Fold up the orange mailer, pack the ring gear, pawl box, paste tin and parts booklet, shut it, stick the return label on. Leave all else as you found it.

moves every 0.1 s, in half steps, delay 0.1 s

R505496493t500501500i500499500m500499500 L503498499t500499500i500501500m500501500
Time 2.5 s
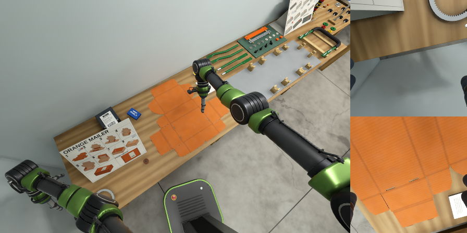C567 R547720373500600500472500596126t500425646i512574647m488574647e574634315 L369729247500600500528500404126t500575645i512426647m488426647e444663230

R516496511504516508500t500509500i500491500m500491500 L490484525506504499500t500491500i500509500m500509500
R537496535509542518500t500512500i500488500m500488500 L472464566514508500500t500488500i500512500m500512500
R556494556514564529500t500511499i500489499m500489499 L455442603522514500500t500489500i500511500m500511500
R565494567517576536500t500510499i500490499m500490499 L452430625528516502500t500489500i500511500m500511500
R569492569519580540500t500511500i500489500m500489500 L456422630529516503500t500489500i500511500m500511500
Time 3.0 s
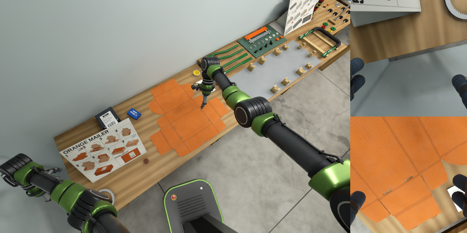C567 R550720378493600504490495599108t500437646i512562647m488562647e580640314 L365725255500600506524506403109t500564646i512438647m488438647e440658234

R567490568520580541500t500512500i500488500m500488500 L460418631533514506500t500489500i500511500m500511500
R566486563523580540500t500512500i500488500m500488500 L466416630534512507500t500489500i500511500m500511500
R564484559524580539500t500504500i500497500m500497500 L473414630536510508500t500500499i500500499m500500499
R564482554524578539500t500515499i500489500m500489500 L484414632536506508500t500491500i500507500m500507500
R565482550526578540500t500504500i500497500m500497500 L495416633538502509500t500496500i500504500m500504500
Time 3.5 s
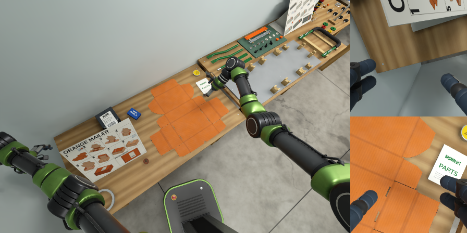C567 R564718394475592531552486584077t500452645i512547647m488547647e597655307 L356708285498595530513530405082t500550646i512451647m488451647e431644243

R565480547526578540500t500515498i500487499m500487499 L509418635538500509500t500495500i500505500m500505500
R565478543525580542500t500497500i500501500m500501500 L523422635539496507500t500491499i500507500m500507500
R565474540525580542500 L537424636538492505500t500480497i500516499m500516499
R566472538525578542500 L553430631539488500500t500501500i500499500m500499500
R554476528522562532500 L566436629537486496500i500495500m500495500
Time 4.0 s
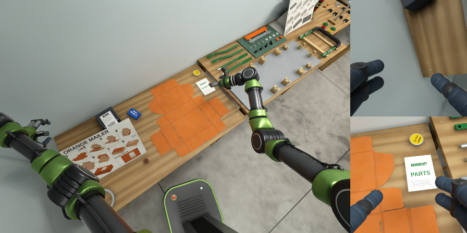C567 R577713405477577559591496541066t500458645i512541647m488541647e606667293 L359692314493584553513554417051t500533644i512465646m488465646e432640250

R535484517514538519500 L580440624537486492500
L590446619534486487500
R506498502503506502500 L601452614531484483500
L609456610526486477500
L618462604524486473500
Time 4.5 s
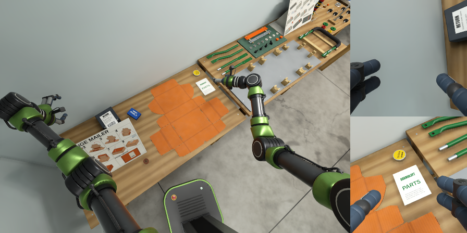C567 R582711408483570569598505519069t500457645i512542647m488542647e608672286 L375680340491570571526570434069t500544645i512457647m488457647e440644256

L621464599519488469500
L626468595516488467500
L629470594511490466500
L631472591508492467500
L633472590504494469500
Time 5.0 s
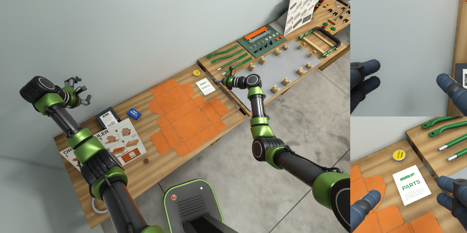C567 R582711408483570570598505519069t500457645i512542647m488542647e608672286 L400674361499563578547569445069t500544645i512457647m488457647e448646263

L635472586503496471500
L636470585503496475500
L634466583502498480500
L636462582503500482500
L636460582504500488500
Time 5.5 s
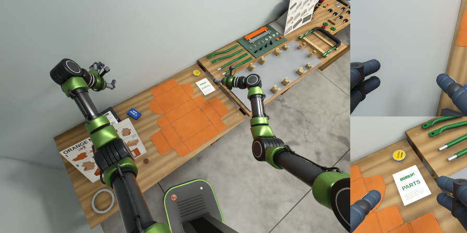C567 R582711408483570570598505519069t500457645i512542647m488542647e608673286 L425669377507561579560561448069t500544645i512457647m488457647e457644272

L636462582505500489500
L636460582507500493500
L634460581509500494500
L635458579512498496500
L636458577515496496500
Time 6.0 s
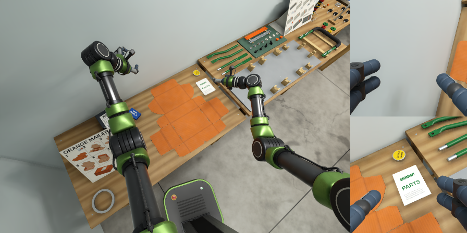C567 R583711408483570570598505519069t500457645i512542647m488542647e608673286 L452661395511558581565558450069t500544645i512457647m488457647e468640281

L638462574518494495500
L611470558517494497500
L569480533
hold
hold
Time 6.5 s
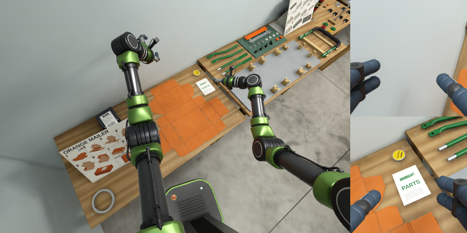C567 R583711408483570570598505519069t500457645i512542647m488542647e608673286 L477654410509549586567561458069t500544645i512457647m488457647e480637287

L498498496501500498500
hold
hold
hold
hold
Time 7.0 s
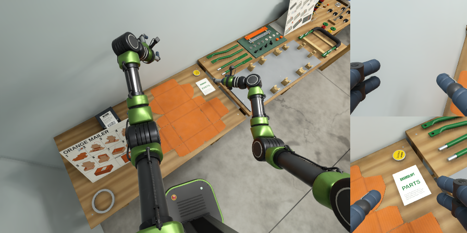C567 R583711408483570570598505519069t500457645i512542647m488542647e608673286 L478654410509549587568561459069t500544645i512457647m488457647e481637287

R501496496 L499496494
L500496493
R499496494
hold
hold
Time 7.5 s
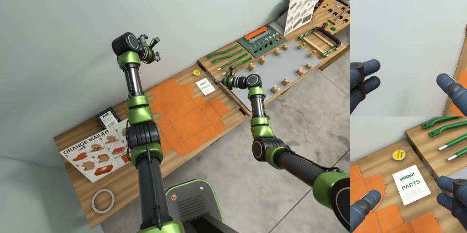C567 R583711408483570570598505519069t500457645i512542647m488542647e608673285 L478654410509549587568561459069t500544645i512457647m488457647e481638286

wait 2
R499504497e500504507 L498506496e498502503
R499518497e500516507 L498518496e498514503
R499536497e500534507 L498536496e498532503
R499552497e500546507 L499552497e499544502
R498566499e500552507 L499566497e499552502
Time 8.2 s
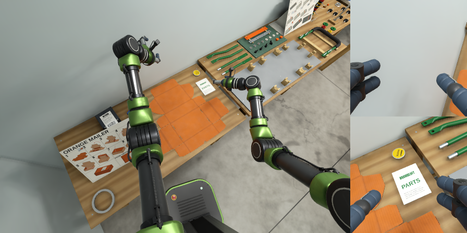C567 R583715408483570570598505519069t500457645i512542647m488542647e608675285 L478658409509549587568561459069t500544645i512457647m488457647e481640286

R498564499e498552506 L499564497e499554502
R499558497e499552504 L501558496e499552502
R499552497e499552504 L501552496e499550502
R501552496e499552504 L501552496e501550503
R501554496e501552506 L501556496e499550504
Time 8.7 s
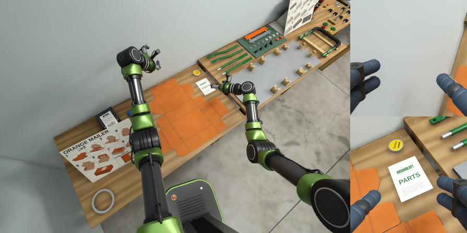C567 R583726408483570570598505519069t500457645i512542647m488542647e608687285 L478669410509549587568561459069t500544645i512457647m488457647e481652286

R499552497e501552506 L501552496e499548504
R499552497e501552506 L499552497e498548503
R499552497e500552507 L499550497e498548503
R499546497e499552504 L499546497e499548504
R499534497e499546504 L501534496e498540506
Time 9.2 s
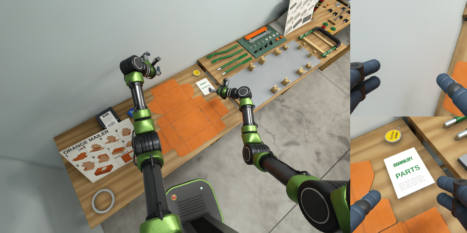C567 R583738408483570570598505519069t500457645i512542647m488542647e608698285 L478681410509549587568561459069t500544645i512457647m488457647e481664286

L501518496
hold
hold
hold
hold
B498494505
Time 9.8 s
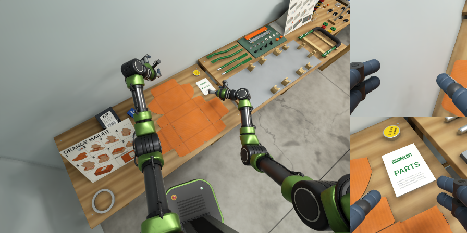C567 R583742408483570570598505519069t500457645i512542647m488542647e608704285 L478685409509549587568561459069t500544645i512457647m488457647e481669286

B494484514
L502498497 B491472524
B488462532
B485453539
B482446545
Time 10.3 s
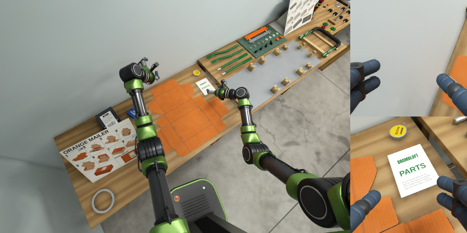C567 R580742408479570569597504525069t500457645i512542647m488542647e613704288 L475685404504548587570561463069t500544645i512457647m488457647e487669281

R503500500 B481440550
B481437554
B481435556
B480435555
B480436554
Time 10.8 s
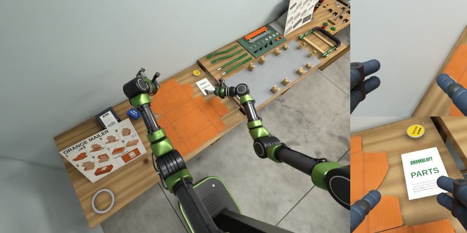C567 R575742410466570563590505543069t500457645i512542647m488542647e629704297 L473685386488549587576561477069t500544645i512457647m488457647e506669267

B482440551
B484446546
B485454539
B488463531
B491473523
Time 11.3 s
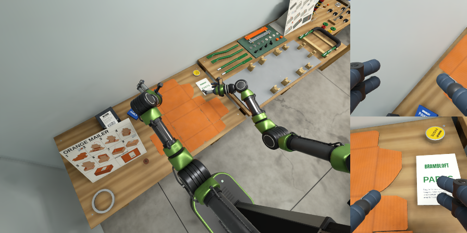C567 R571742411456570556581505558069t500457645i512542647m488542647e643704309 L475685369473549583579561490069t500544645i512457647m488457647e527669258

B494484514
hold
hold
hold
hold
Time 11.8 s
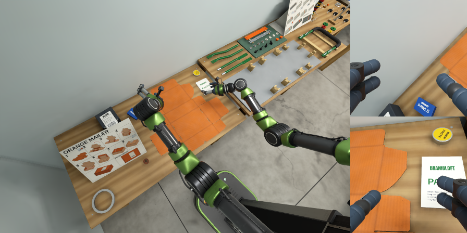C567 R569742410453570554579505562069t500457645i512542647m488542647e646704312 L475685365469549582579561494069t500544645i512457647m488457647e533669256

hold
hold
hold
hold
hold
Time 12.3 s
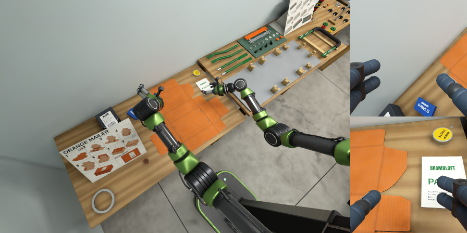C567 R569742410453570554579505561069t500457645i512542647m488542647e646704312 L475685365469549582579561494069t500544645i512457647m488457647e533669256

hold
hold
hold
R503532480496502500500 L509540491500490487500
R503562464490502499500 L513584486501480472500
